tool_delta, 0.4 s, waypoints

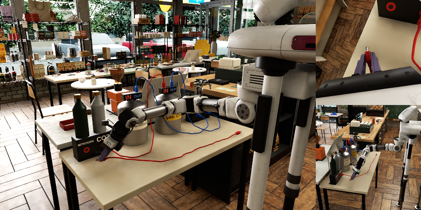R -255 531 950, -55 83 2, 26 15 95, 16. Base. Camera 614, 0 29 96, 100 1 0

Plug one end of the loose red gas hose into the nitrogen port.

R539532537457526535484 B500500500
